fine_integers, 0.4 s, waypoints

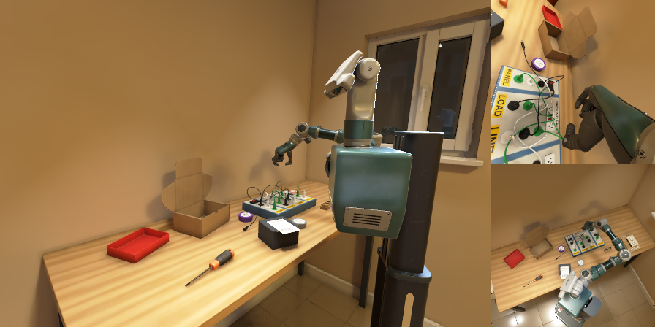R 320 -567 234, 9 -20 -98, 88 47 -1, 20, tips 17 22 106, 17 72 108, 7 44 74, -10 40 66, -21 39 60. Base. Camera 170 722 453, 26 -95 -16, -96 -27 2
31961,-56717,23362,15255,25341,-1838,2043,1667,2237,10600,1665,7173,10760,657,4387,7405,-971,4017,6609,-2129,3913,5965,0,0,0

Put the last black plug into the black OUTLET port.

37145,-42394,21748,20401,24293,375,2027,1708,2238,10586,1640,7175,10752,652,4387,7435,-976,4015,6616,-2110,3905,5987,2,0,-1
